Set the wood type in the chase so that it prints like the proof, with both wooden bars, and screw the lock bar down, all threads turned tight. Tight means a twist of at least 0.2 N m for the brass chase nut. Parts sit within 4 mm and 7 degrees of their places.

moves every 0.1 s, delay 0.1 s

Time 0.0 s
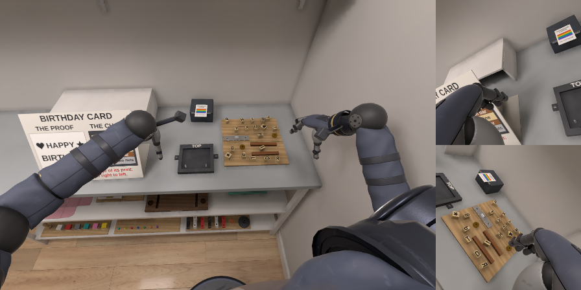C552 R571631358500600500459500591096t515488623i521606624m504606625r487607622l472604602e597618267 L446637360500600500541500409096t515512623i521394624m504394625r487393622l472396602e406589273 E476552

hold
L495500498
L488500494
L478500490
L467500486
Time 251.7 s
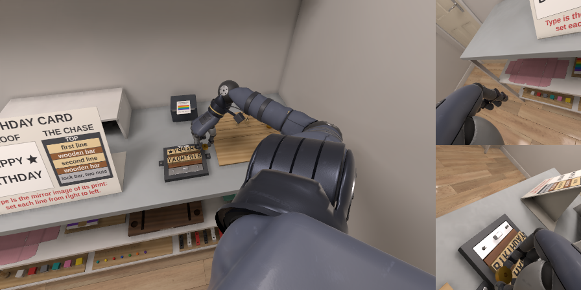C548 R486644376500600500417500444011t515528624i515563625m507545562r490542556l478542551e563594341 L351638249500600500587500451096t515512623i521394624m504394625r487393622l472396602e396583159 E440548

R490504483499470500500
R491505482499470500500
R492506481500471500500
R494508480500473500500
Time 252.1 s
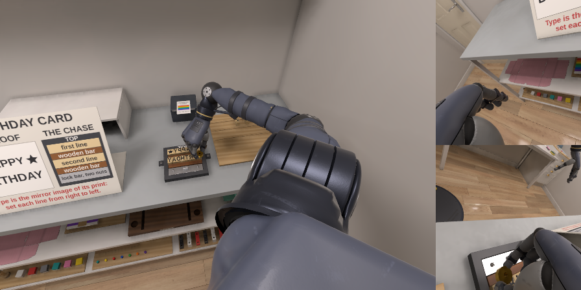C548 R482646368500600500451500413011t515528624i515563625m507545562r490542556l478542551e554594346 L351638249500600500587500451096t515512623i521394624m504394625r487393622l472396602e396583159 E440548

R496509485500480500500
R498510492500491500500
R500508498
R501504500
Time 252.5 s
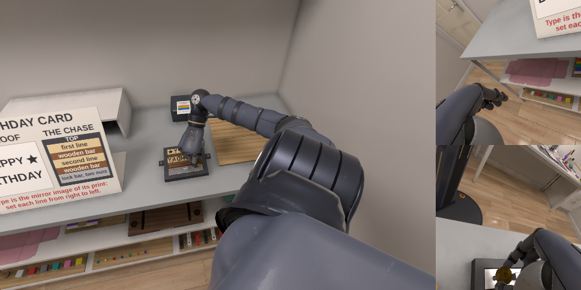C548 R481650364500600500468500405011t515528624i515563625m507545562r490542556l478542551e550596346 L351638249500600500587500451096t515512623i521394624m504394625r487393622l472396602e396583159 E440548

hold
hold
hold
R500501499500502500500
R500502499500505500500
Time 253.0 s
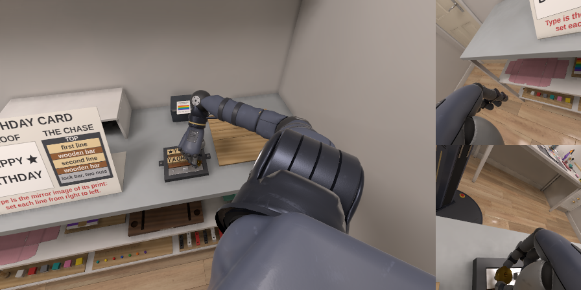C548 R481651364500600500468500405011t515528624i515563625m507545562r490542556l478542551e550596346 L351638249500600500587500451096t515512623i521394624m504394625r487393622l472396602e396583159 E440548

R500503499500509500500
R501504500500512500500
R501504500500512500500
R500505500500510500500
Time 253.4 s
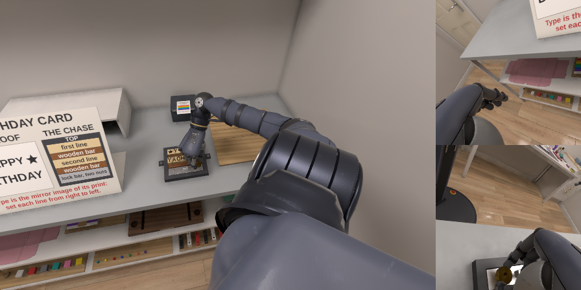C548 R481652363500600500454500411011t515528624i515563625m507545562r490542556l478542551e554597344 L351638249500600500587500451096t515512623i521394624m504394625r487393622l472396602e396583159 E440548

R500504500
R500503500500502501500
R500502500
R500501500500500500500
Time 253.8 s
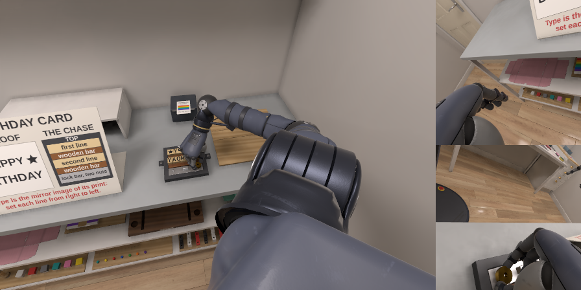C548 R481654363500600500448500415010t515529624i515563625m507545562r490542556l478542551e555598343 L351638249500600500587500451096t515512623i521394624m504394625r487393622l472396602e396583159 E440548

hold
hold
R500499500
R501499500500503500500
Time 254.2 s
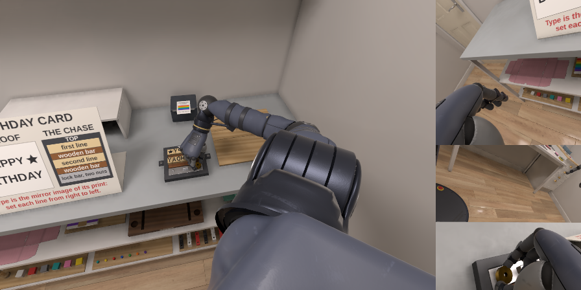C548 R481654363500600500448500415010t515529624i515563625m507545562r490542556l478542551e555598343 L351638249500600500587500451096t515512623i521394624m504394625r487393622l472396602e396583159 E440548

R501499500500521500500
R500499500500541500500
R501499500500549500500
R501500500500550500500
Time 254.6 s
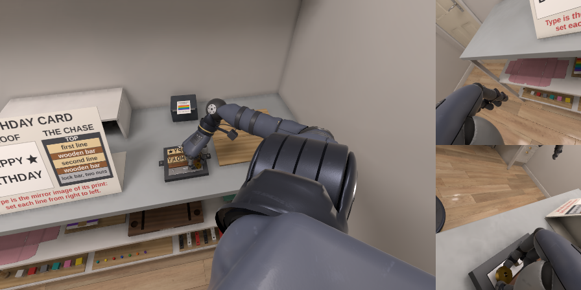C548 R481654363500600500412500452010t514529624i515563625m507545562r490542556l478542551e566599335 L351638249500600500587500451096t515512623i521394624m504394625r487393622l472396602e396583159 E440548

R500500500500550500500e524513465
R500499500500550500500e516520461
R500499500501550500500
R500500500501550499500e492535455
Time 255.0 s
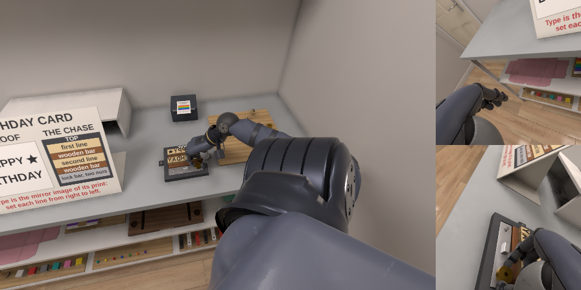C548 R481654363500600500403500526010t514530624i515564625m507545562r490542556l478542551e573606319 L351638249500600500587500451096t515512623i521394624m504394625r487393622l472396602e396583159 E440548

R500500500500550499500
R500500500500551500500
R500500500501551499500
R500499500500550499500
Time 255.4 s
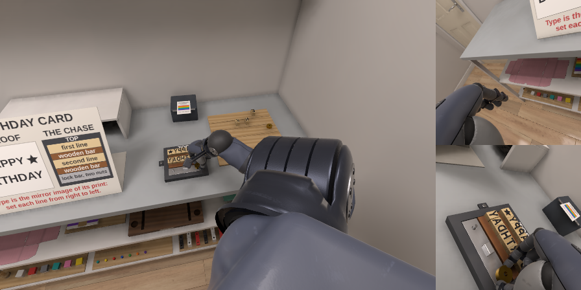C548 R481654364499600500450500586010t515530624i515564625m507545562r490542556l478542551e559625299 L351638249500600500587500451096t515512623i521394624m504394625r487393622l472396602e396583160 E440548

R500500499500550499500e446525478
R500500499500547499500e457514496
R500499500500529499500
hold
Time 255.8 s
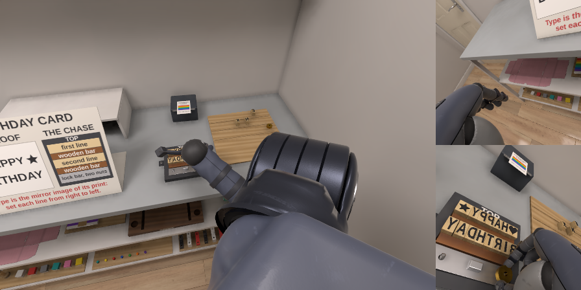C548 R481654363499600500511500599010t515530624i515564625m507545562r490542556l478542551e542632294 L351638249500600500587500451096t515512623i521394624m504394625r487393622l472396602e397583159 E440548

R501499499500501499500
hold
Rt500508498i501491498
Rt500503499i501497499
Rt500499500i500501500
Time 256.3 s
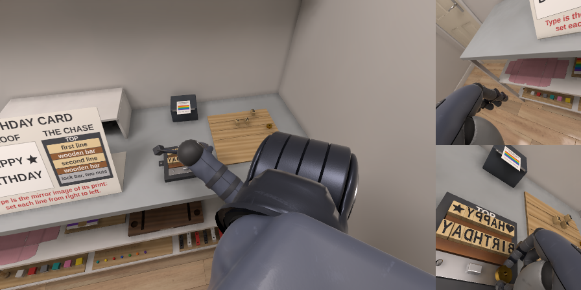C548 R481654363500600500512500599011t515529624i515565626m507545562r490542556l478542551e541632294 L351638249500600500587500451096t515512623i521394624m504394625r487393622l472396602e397583159 E440548

Rt500498500i500502500
Rt500497500i500503500
R500500500t500497500
Rm500500501
Rm500499505r500497503l500499501
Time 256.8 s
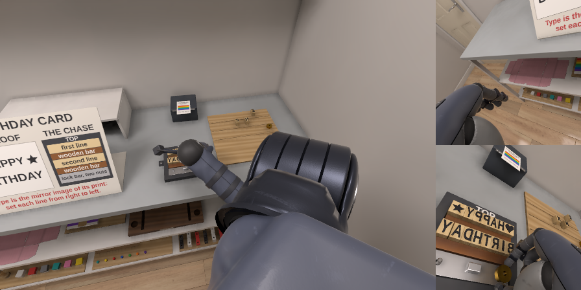C548 R481654363500600500511500599016t515526624i515568626m507545562r490542556l478542551e541632294 L351638249500600500587500451096t515512623i521394624m504394625r487393622l472396602e396583160 E440548

R500500500500496500500m500499506r500498506l501498505
R500500500500477500500m500500506r500499505l501498504e531490510
R501500500500457500500m500500503r500500503l501499506
R502500500500447501500m500500502r500501504
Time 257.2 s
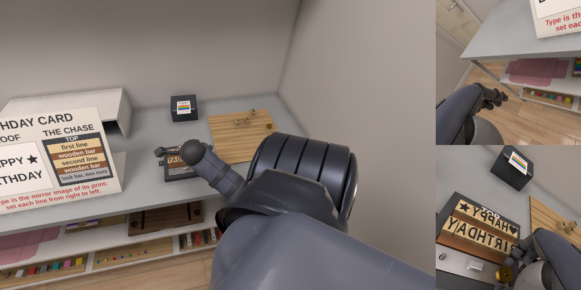C548 R481654363500600500496500600016t515525624i515568626m507544568r490540561l478540554e547630296 L351638249500600500587500451096t515512623i521394624m504394625r487393622l472396602e397583160 E440548

R501500500500445501500m500500502l500499504
R500500500500445501500r500500502l500500502
R499499500499446501500m500500502r500500502l500500501
R499499500499449501500m499500502r500499501e522444553
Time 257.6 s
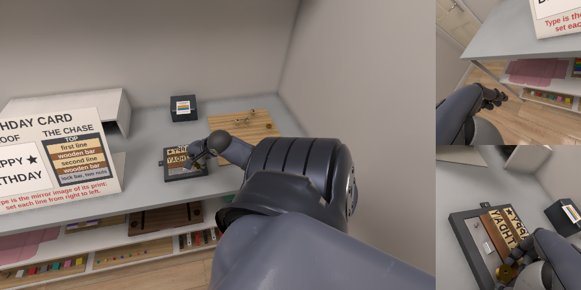C548 R481654363501600500418501557016t515525624i515569626m507544571r490541565l478539559e574606318 L350638249500600500587500451096t515512623i521394624m504394625r487393622l472396602e396583160 E440548

R500499501499452501500e506453547
R501499501500453501500m500500502
R500499501500453501500e484480533
R499499501499451501500
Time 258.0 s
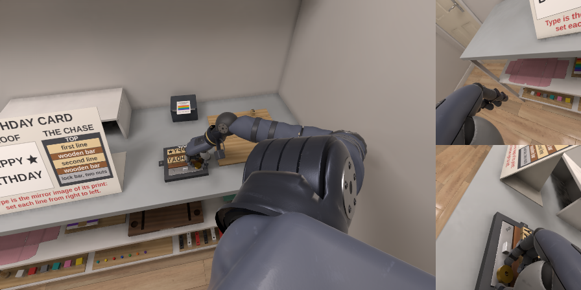C548 R481654363501600501401501487016t515525624i515569626m506544573r490540566l478539560e572591336 L350638249500600500587500451096t515512623i521394624m504394625r487393622l472396602e396583159 E440548

R499499500499448501500
R500499501499446501500
R500500501500446500500
R500499500500446500500
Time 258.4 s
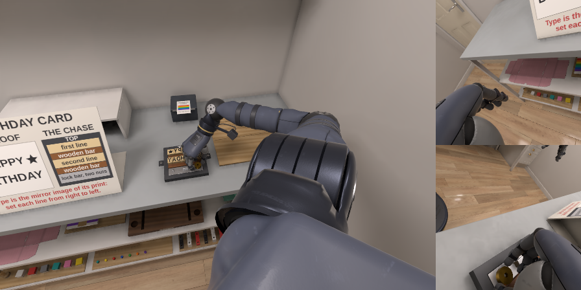C548 R481654363500600500440500420016t515525624i515569626m506544574r490540566l478539560e556591347 L350638249500600500587500451096t515512623i521394624m504394625r487393622l472396602e396583159 E440548

R500499500500445500500
R500499500500456500500
R500499500500478499500
hold
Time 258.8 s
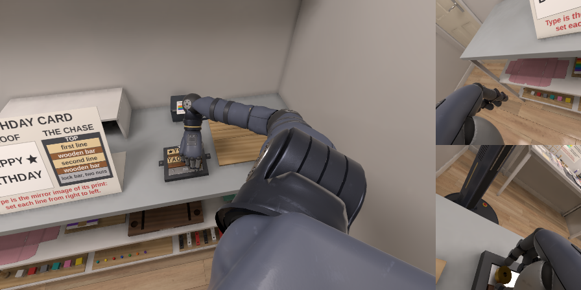C548 R481654363499600500506500400016t515525624i515569626m506544574r490540566l478539560e542594351 L351638249500600500587500451096t515512623i521394624m504394625r487393622l472396602e397583159 E440548

hold
hold
Rt500504500i500494500
R500500500
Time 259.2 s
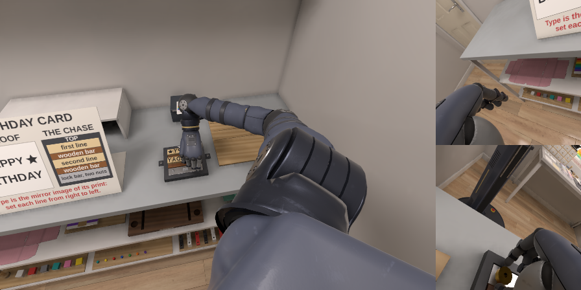C548 R481654363500600500508500400016t515526624i515568626m506544574r490540566l478539560e542594351 L350638249500600500587500451096t515512623i521394624m504394625r487393622l472396602e396583159 E440548

Rt500504500i500494500
Rt500501500i500497499
Rt500505499i501493498m500499499r500500499l501500499
Rt500508498i501491497m500500497r500500497l501500497
hold
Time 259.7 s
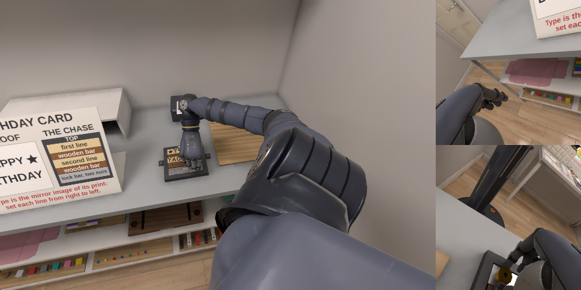C548 R481654363500600500508500400011t515528624i515564626m507544574r490540565l479539559e542594351 L351638249500600500587500451096t515512623i521394624m504394625r487393622l472396602e396583159 E440548

R501500501t500508498i501491498m500500497r500500497l501500497
R501500501500510500500m500500497r500500497
R501500500500530500500m500500497l500500498
R501500500500545500500t501507498m500500497r500501497l500500498
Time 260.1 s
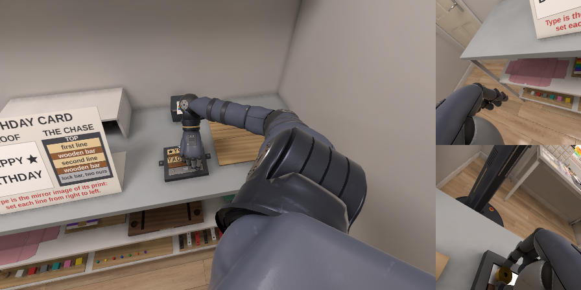C548 R481654363500600500495500400010t514529624i515563626m507544569r490540561l479539555e547593350 L351638249500600500587500451096t515512623i521394624m504394625r487393622l472396602e397583160 E440548

R501500500500551500500
R500500501500552500500t503507499m500500497r500501498l500501498e543490484
R500500501500552500500
R500500501500551500500m500500497r500501498
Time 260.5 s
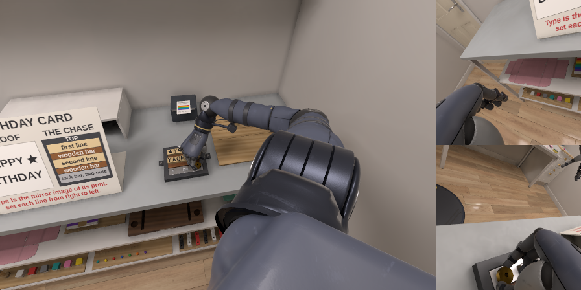C548 R481654363501600500427501432010t514529624i515564626m507544566r490541558l478540553e564589344 L351638249500600500587500451096t515512623i521394624m504394625r487393622l472396602e396583160 E440548

R501500501501550500500e533496476
R501500501501549501500r500501499l500501499e527514466
R501500501501547501500e518526462
R501500501500546500500e509533461
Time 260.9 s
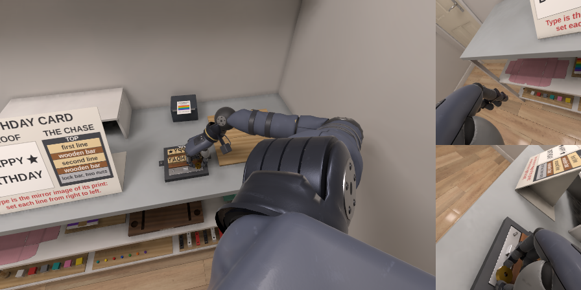C548 R481654363501600500400501492010t515530624i515564626m507544564r490542557l478541552e574590335 L351638249500600500587500451096t515512623i521394624m504394625r487393622l472396602e396583160 E440548

R501501500500548500500
R501501501501550499500e483553451
R501500501501552499500
R501500500501552499500
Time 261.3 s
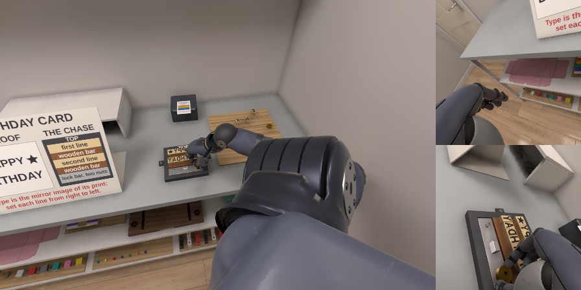C548 R481654364500600499427500568010t516530624i515564626m507544564r490542557l478541552e569615310 L351638249500600500587500451096t515512623i521394624m504394625r487393622l472396602e396583160 E440548

R501500500500552499500
R501500500500548499500
R500500500501529499500
R501500500501510499500t499506498m500501500r500501500
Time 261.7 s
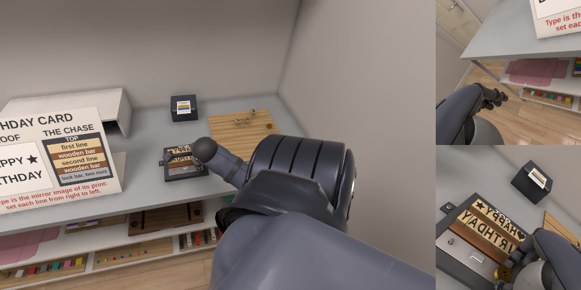C548 R481654364499600500491500600010t516530624i515564626m507544564r490542557l478541552e550629298 L351638249500600500587500451096t515512623i521394624m504394625r487393622l472396602e397583160 E440548

hold
R501500500
Rt499505499i501493498
Rt500502500i501498500
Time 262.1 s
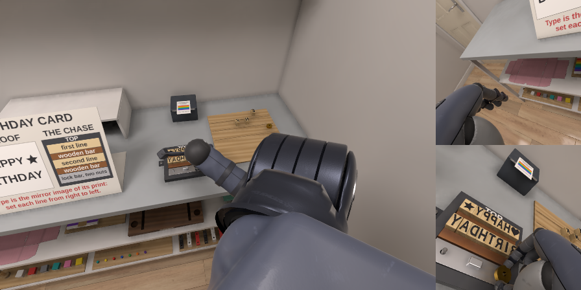C548 R481654364500600500495500600010t516529624i515564626m507545564r490543557l478541552e549629298 L351638249500600500587500451096t515512623i521394624m504394625r487393622l472396602e396583159 E440548

Rt500499500i500501500
Rt500498500i499502500
Rt500497500i499503500
Rt500496500i500503500
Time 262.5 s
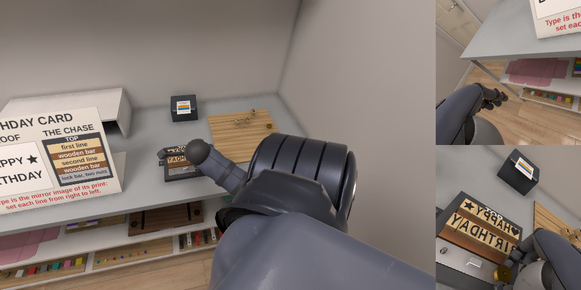C548 R481654364500600500495500600013t516528624i515566626m507545564r490543557l478541552e549629298 L351638249500600500587500451096t515512623i521394624m504394625r487393622l472396602e396583160 E440548

Rt500499500i500504500m500500502r500499502l500499501
Ri500502499m500498504r500500503l500500503
R500500500500496500500t499500500m499500506r499500504l500500503
R500500500500478500500i500499500m499500506r500500504l500499502
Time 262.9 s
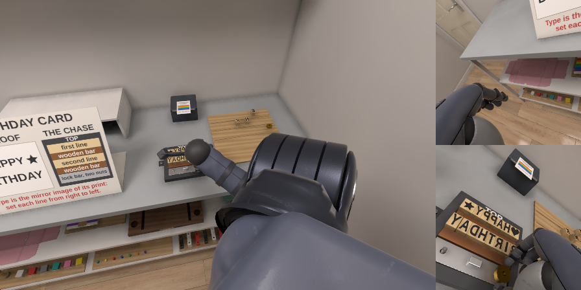C548 R481654364500600500494500600016t516525624i515569626m507544567r490542559l478541554e550629298 L351638249500600500587500451096t515512623i521394624m504394625r487393622l472396602e396583160 E440548

R500500500500459500500m500500505r500500503l500499502e549472524
R501499500500450500500i500499500m500499504r500500502l501498503
R501500500499448501500m500500502r500500502
R500500500499449501500m500500501l501499503
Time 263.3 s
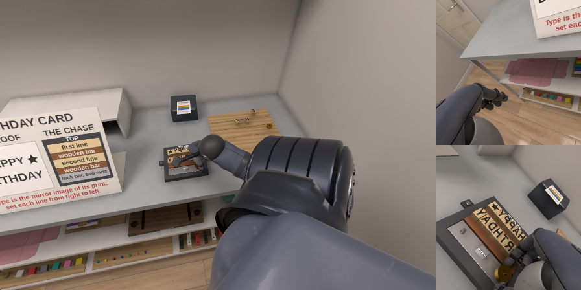C548 R481654364501600500437500578016t515525624i515569626m506543573r490542563l478539557e570613313 L350638249500600500587500451096t515512623i521394624m504394625r487393622l472396602e396583160 E440548

R500499500499451501500m500500501r500499501e525444548
R500499500499453501500r500499501
R500499500499454501500e498457542
R500500501500454501500r500499501
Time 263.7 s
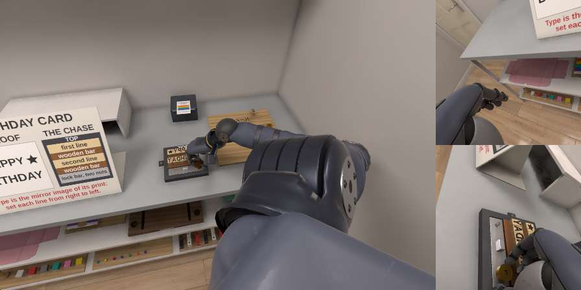C548 R481654363501600500401501515016t515525624i515569626m506543574r490541565l479539559e576590333 L351638249500600500587500451096t515512623i521394624m504394625r487393622l472396602e396583159 E440548

R499499501500454501500
R499499501499453501500
R499499501499450501500
R500499500499449501500
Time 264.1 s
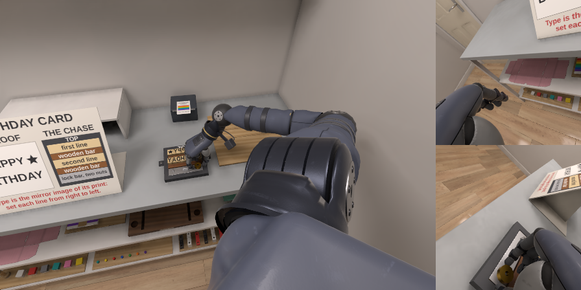C548 R481655364500600500416501446016t515525624i515569626m506543574r490540566l479539559e564587344 L350638249500600500587500451096t515512623i521394624m504394625r487393622l472396602e396583159 E440548

R500499500500449500500
R500499500500448500500
R500499500500448500500
R500499500500459499500
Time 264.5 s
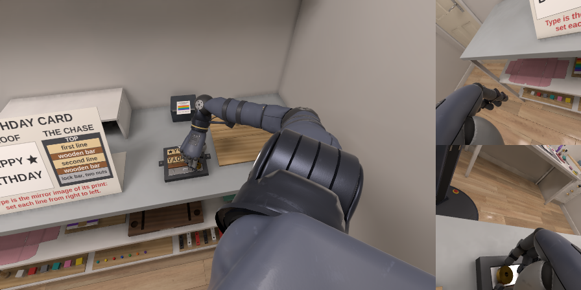C548 R481654363499600500480500402016t515525624i515569626m506543574r490540566l479539559e546592350 L351638249500600500587500451096t515512623i521394624m504394625r487393622l472396602e396583159 E440548

R500500500500479499500
R500500500
hold
hold
